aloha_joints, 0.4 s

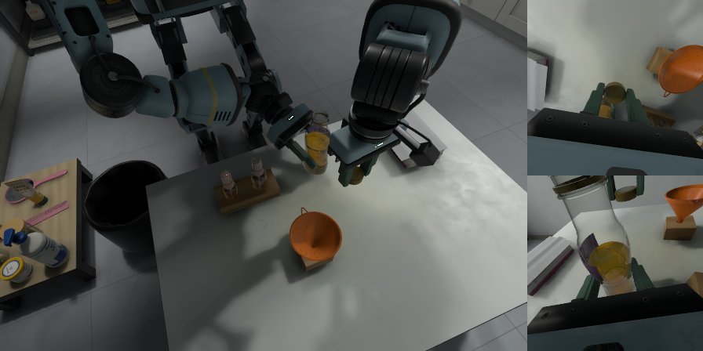R joints 91 1 -111 84 -25 -68 -76, 516 130 54, 84 38 -38, 41 -91 0, 49. L joints 107 21 -75 72 67 -89 56, 632 135 131, -1 0 -100, 13 -99 0, 37. Torso joints 163. Base. Camera 862 -95 565, -56 14 -82, 35 93 -8
[1.868, 0.370, -1.302, 1.263, 1.167, -1.553, 0.973, 0.34, 1.589, 0.018, -1.942, 1.465, -0.429, -1.194, -1.321, 0.44, 0.163, 0.000, 0.000, 0.000]

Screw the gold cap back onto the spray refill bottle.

[1.844, 0.473, -1.177, 1.637, 1.188, -1.768, 1.892, 0.28, 1.589, 0.018, -1.941, 1.466, -0.428, -1.194, -1.322, 0.40, 0.162, 0.000, 0.000, 0.000]
